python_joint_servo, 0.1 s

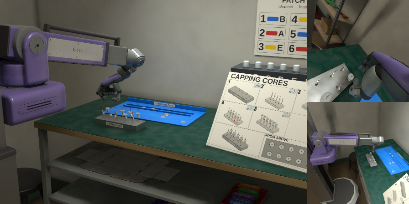R joints 1 79 103 33 -101 -121, 543 82 894, -5 3 -100, -51 86 5, 9, tips 17 27 104, 17 68 105, 7 33 80, -8 30 72, -18 31 65. Torso joints 703. Base. Camera -695 -1067 1341, 78 57 -26, 59 -81 0
arm.servo_j([0.022, 1.372, 0.103, 0.574, -1.771, -2.117])
arm.gripper.move(0.009)
arm.move_thumb(0.017, 0.027, 0.104)
arm.move_index(0.017, 0.068, 0.105)
arm.move_middle(0.007, 0.033, 0.080)
arm.move_ring(-0.008, 0.030, 0.072)
arm.move_little(-0.018, 0.031, 0.065)
torso.move(0.703)
base.move(0.000, 0.000, 0.000)

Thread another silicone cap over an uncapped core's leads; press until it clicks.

arm.servo_j([0.058, 1.405, 0.120, 0.570, -1.800, -2.107])
arm.gripper.move(0.010)
arm.move_middle(0.007, 0.036, 0.085)
arm.move_ring(-0.008, 0.031, 0.075)
arm.move_little(-0.017, 0.031, 0.067)
